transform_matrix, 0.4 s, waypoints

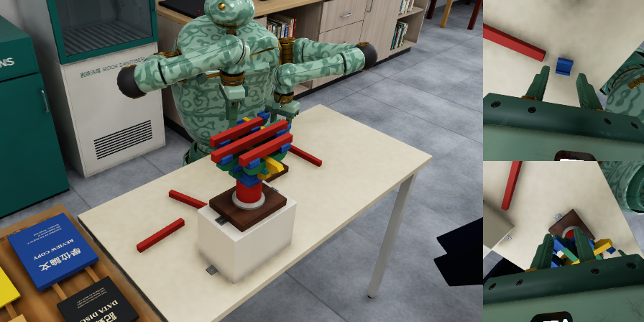R 495 -142 1021, -1 0 -100, -99 14 1, 34. L 362 106 859, 0 0 -100, -84 -55 0, 45. Base. Camera 1509 -569 1642, -74 34 -57, 40 92 3
right matrix: -0.136 -0.991 -0.012 0.495 -0.991 0.136 0.004 -0.142 -0.002 0.013 -1.000 1.021; gripper: 0.034
left matrix: 0.548 -0.836 0.003 0.362 -0.836 -0.548 -0.001 0.106 0.002 -0.002 -1.000 0.859; gripper: 0.045
base: 0.000 0.000 0.000

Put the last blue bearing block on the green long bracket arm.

right matrix: -0.414 -0.910 -0.010 0.526 -0.910 0.414 -0.001 -0.216 0.005 0.009 -1.000 0.983
left matrix: 0.548 -0.837 0.001 0.360 -0.837 -0.548 -0.004 0.106 0.004 0.001 -1.000 0.844
